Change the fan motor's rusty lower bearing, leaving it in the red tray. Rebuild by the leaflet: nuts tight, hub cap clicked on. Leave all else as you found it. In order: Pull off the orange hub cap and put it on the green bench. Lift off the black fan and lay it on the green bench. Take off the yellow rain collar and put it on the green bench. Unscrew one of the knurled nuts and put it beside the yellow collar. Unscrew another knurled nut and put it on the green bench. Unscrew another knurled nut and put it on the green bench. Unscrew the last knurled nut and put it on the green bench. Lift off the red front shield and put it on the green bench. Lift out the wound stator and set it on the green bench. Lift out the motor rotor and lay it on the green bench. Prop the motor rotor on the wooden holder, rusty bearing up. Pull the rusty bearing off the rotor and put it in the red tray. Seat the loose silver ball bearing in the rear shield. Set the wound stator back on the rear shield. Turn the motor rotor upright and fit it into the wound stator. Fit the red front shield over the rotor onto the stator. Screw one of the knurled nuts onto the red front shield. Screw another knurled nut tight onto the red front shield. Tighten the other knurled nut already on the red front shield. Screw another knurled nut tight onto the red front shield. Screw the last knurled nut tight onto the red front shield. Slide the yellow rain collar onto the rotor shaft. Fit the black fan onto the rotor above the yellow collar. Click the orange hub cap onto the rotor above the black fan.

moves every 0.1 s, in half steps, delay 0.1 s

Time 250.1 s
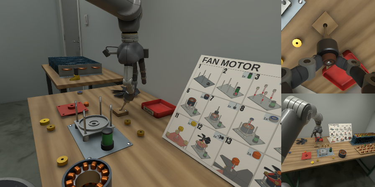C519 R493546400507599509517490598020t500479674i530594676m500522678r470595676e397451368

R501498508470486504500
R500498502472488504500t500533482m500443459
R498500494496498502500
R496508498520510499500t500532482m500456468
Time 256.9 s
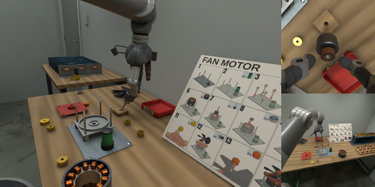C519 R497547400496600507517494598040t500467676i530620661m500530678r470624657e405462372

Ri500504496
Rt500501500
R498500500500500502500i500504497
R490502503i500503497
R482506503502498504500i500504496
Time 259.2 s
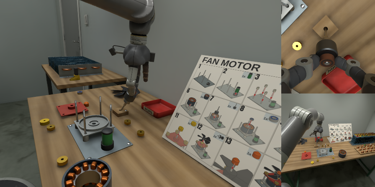C519 R495547401494599508516493598024t500474676i530619661m500521678r470618662e404461372

Rt500509498m500485495r500497502
hold
Rt500510497i500499501m500483494
Rt500511497i500499501m500481493r500498501
Rt500512496i500498502m500480492
Rm500479491r500498501
Rt500513496i500498501m500477491r500499501
hold
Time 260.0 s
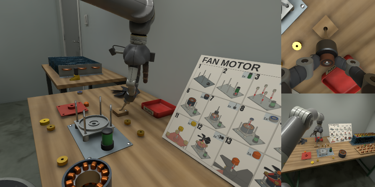C519 R495547401494599508516493598023t500475676i530612666m500520678r470613666e404461372

Rt500515495i500498501m500475489r500499501
hold
Rt500516494i500498501m500473488r500498502
Ri500498502m500472487r500497502
Rt500517494m500471487
Rt500518494m500470486
Rt500518493i500498501m500469485
Rt500519493i500499500m500467484r500499501
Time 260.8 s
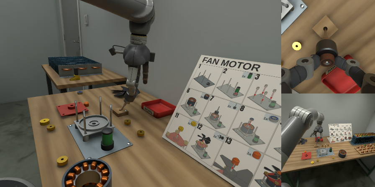C519 R495547401494599509516492598022t500475675i530609669m500520678r470609669e404461372

hold
Rt500520492i500499501m500465482r500498501
hold
Rt500522491i500498501m500463481r500498501
R496498500498498496500
R494496500497498492500t500523491i500498501m500461479r500499501
R492492501497500492500
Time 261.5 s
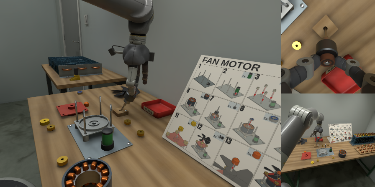C519 R494547401498600508515493599022t500476675i530607670m500520678r470607670e403458371

R492492501499502492500t500524490i500498501m500459477r500498501e483478487
R496494498506504494500
R498494496510504497500t500525489i500498501m500457475r500498501
R500494502496498500500
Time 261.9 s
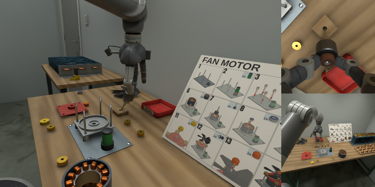C519 R493546401502599511518489598020t500476675i530605671m500519678r470605671e400455367

R500496504484492503500t500527489i500498501m500457475r500498501
R500498502498498500500t500527488m500456474
R499498492514508497500t500528488i500498501m500455473r500498501
R500496494502502500500t500528487m500454472
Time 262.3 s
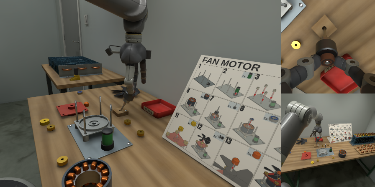C519 R493546401501599511518489598020t500476675i530603672m500519678r470603672e400455368

R500496506482492503500
R500500506496498500500t500530486i500498501m500452470r500498501
R499498492518508497500
R497496490502500500500t500530486i500498501m500451468r500497501
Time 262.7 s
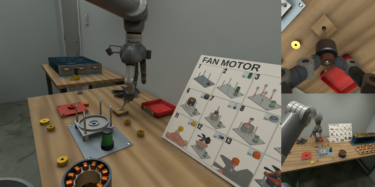C519 R493546401501599511518488598020t500476675i530601673m500519678r470601673e400455368

R500496506480490503500t500531485i500498501m500450467r500498501
R501500508496498500500
R497498490522510497500t500532484i500498501m500448465r500499501
R497496490504502500500
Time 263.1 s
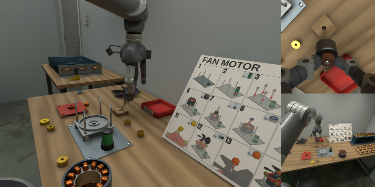C519 R493546400502599512517488598020t500477675i530600674m500519678r470600674e400455367

R501496508476490504500t500533483i500498501m500447463r500498501
R501500512494498500500
R497498490524512496500t500534482i500498501m500445461r500498501
R497498488506502500500
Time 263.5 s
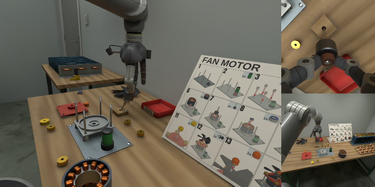C519 R493546399502599513519487597020t500477675i530598675m500520678r470597675e399455367

R501498508474488504500t500535482i500497501m500444459r500498501
R501500512494498500500
R499498490526512496500
R499498486506502500500
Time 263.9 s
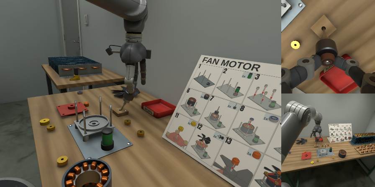C519 R493546400502599513518487597019t500477675i530595675m500519678r470596676e400455367

R501498508472486504500
R499498516480492501500i500499501m500444460r500498501
R500498494504504500500
R499496486510506499500
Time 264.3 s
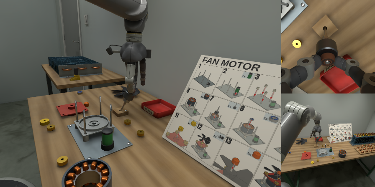C519 R494546401500600505515495599020t500477675i530595676m500520678r470595676e401456371

R500498498
Rm500444459
hold
hold
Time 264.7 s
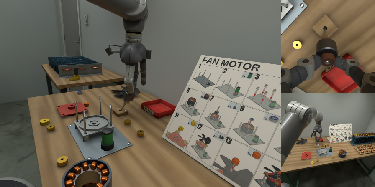C519 R494546401500600507516493599019t500477675i530594676m500520678r470595676e400455370

hold
hold
R500498498502500500500
R498498496516506497500
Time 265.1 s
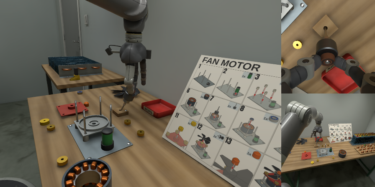C519 R494546401501600508516492598019t500477675i530594676m500519678r470594676e400455370

R498496494526512496500
R498496498506502500500
R501498508478490503500
R501496514464484504500
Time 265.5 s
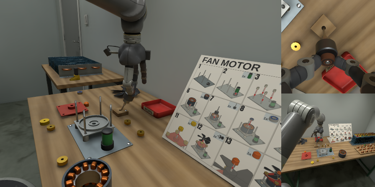C519 R493546402500600506515494599019t500477675i530594676m500519678r470594676e400455369

R500494506466486504500
R500496498494498500500
R498498496522510497500
R493508492536516496500t500533482m500457469e487486427
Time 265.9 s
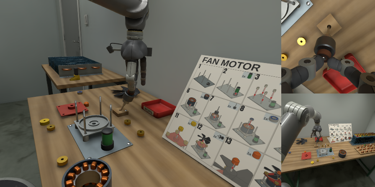C519 R494544401501600504514496599005t500480673i530594676m500509674r470594676e400455372

R494510496536514498500e487490429
R494512504510502501500
R497514512478490505500m500455466
R497514516462484507500
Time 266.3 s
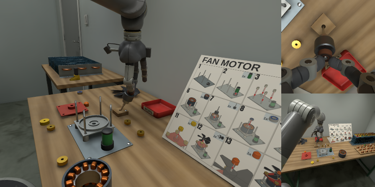C519 R494544400502600509516491598005t500482673i530594676m500511675r470594677e400455368

R497512512466486506500
R494510502494498502500
R494510496524512498500
R493510490542518495500
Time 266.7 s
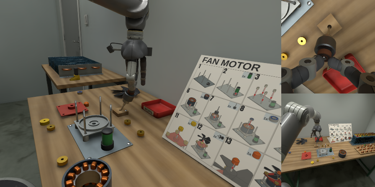C519 R494544400501600503514497599005t500481673i530594676m500510675r470594676e401455371

R494512498542516495500
R494512506510504501500
R495512514476490506500
R497514518458482509500
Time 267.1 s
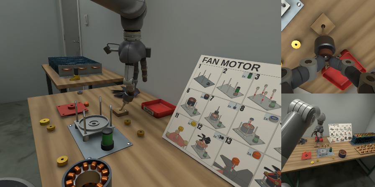C519 R494544400502600510516490598005t500482672i530594676m500511676r470594677e400454368

R495512512462482508500
R496510502494498502500
R496510494528514496500
R493510488546520495500
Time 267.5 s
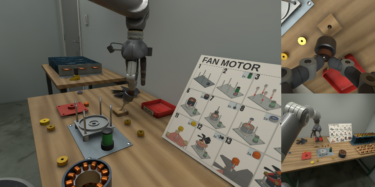C519 R494544400502600508516492598005t500482673i530594676m500510675r470594676e401455371

R492510497544518495500
R494512506510504501500
R495512514472488508500
R497514520454480509500
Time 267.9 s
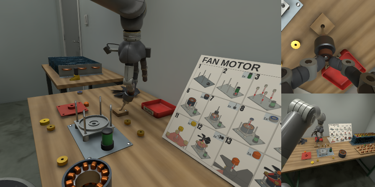C519 R494544401501600505514495599005t500482673i530594676m500511676r470594677e400455368

R495512514458482507500
R496510500492496503500
R496510494526512498500
R495508490526512498500
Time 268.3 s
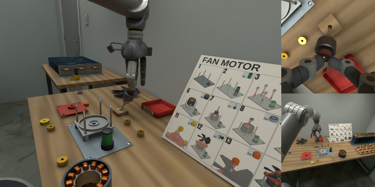C519 R494544400501600504515496599005t500482673i530594676m500510675r470594677e401456373

R494508502512504499500
hold
hold
hold
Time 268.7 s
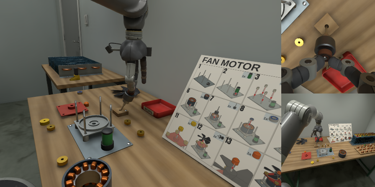C519 R494544400501600506515494599005t500482673i530594676m500510675r470594677e400455370

hold
R500502504t500528485i500503499m500459471r500503498
R504494504t500513494i500515492m500480488r500515492
R504492502t500494501i500521487m500508500r500522488
Rt500487503i500524484m500519503r500520488
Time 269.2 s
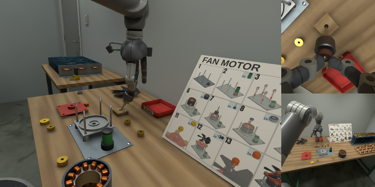C519 R495544401501600506515494599005t500482673i530602673m500510675r470602672e401456371

Rt500484503i500519486m500523504r500516489
Rt500489502m500516503r500506495
Ri500505496m500506501r500506495
Rt500499500r500505496
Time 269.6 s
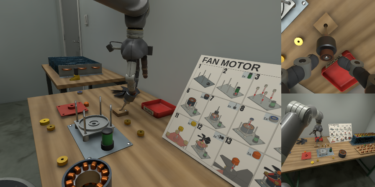C519 R495543401501600507515493599039t500468676i530624658m500530678r470619662e401455370

Rm500499500r500505496
Rr500504496
hold
Rr500503497
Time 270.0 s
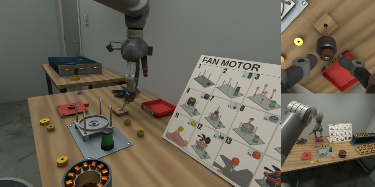C519 R495543401501600507515493599039t500468676i530625657m500530678r470622660e401455370

R500502500
hold
R500500500
hold
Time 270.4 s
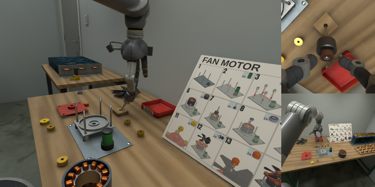C519 R495543401501600507515493599039t500468676i530625657m500530678r470622659e401456370

R500504500500502502500
R498512500502502506500
R498518500502502506500
R500518500
R500514500
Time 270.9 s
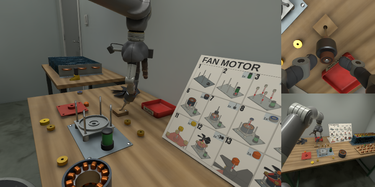C519 R495546401498600508517492598039t500468676i530625657m500530678r470623659e402458370

hold
hold
Rt500504500m500495500r500502498
Rt500505500
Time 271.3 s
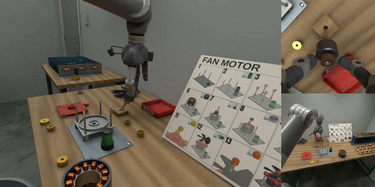C519 R495547401498600508517492598037t500468676i530625657m500529678r470622659e403458370

Rt500505500m500495500
Rt500505500m500494500
Rt500499500m500495500
Rt500499500m500495500
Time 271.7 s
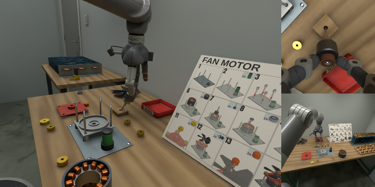C519 R495547401498600508517492598027t500472676i530625657m500522678r470622660e403458370

Rt500501499m500498499
Rt500507498i500498502m500493497r500502498
Rt500508498i500495504m500492497r500500499
R498500500i500494505m500491497r500499500
Rt500507498i500494505m500489496
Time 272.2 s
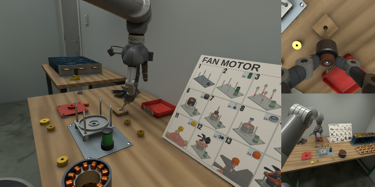C519 R494547401498600508517492598024t500474675i530621660m500521678r470618663e403458370

Rt500507498i500496504m500488495r500502498
Rt500508498i500496503m500486495
Rt500509498m500485495r500504497
Ri500499500m500484494
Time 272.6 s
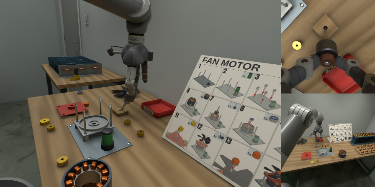C519 R494547401498600508517492598023t500475675i530615665m500521678r470615665e402458370

Rt500510497i500499501m500483493r500503497
Rt500511497i500499501m500481493r500501499
Rt500512496i500498502m500480492
Ri500497502m500479492r500496503
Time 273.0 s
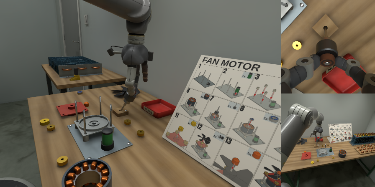C519 R494547401498600508517492598023t500475675i530614666m500521678r470618663e402458370

Rt500513496m500477491r500496503
hold
Rt500514495i500499501m500475489r500497502
hold
Rt500516494i500498501m500473488r500497502
Ri500499500m500472487r500497502
Rt500517494i500499500m500471487r500497502
Ri500499501m500470486
Rt500518493i500498501m500469485r500498501
